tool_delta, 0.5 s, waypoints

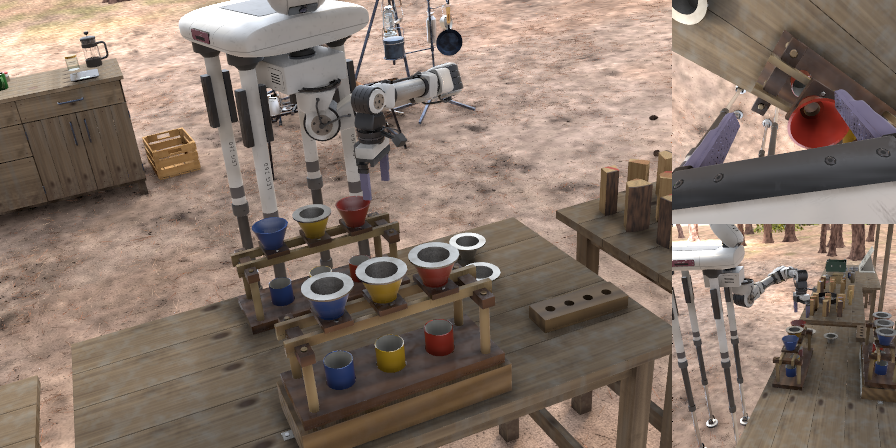R 14 733 1661, 0 100 -1, -42 -1 -91, 110. Base. Camera 1010, -5 45 89, 99 12 0

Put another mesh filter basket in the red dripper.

R638376576501499500500 B500500500
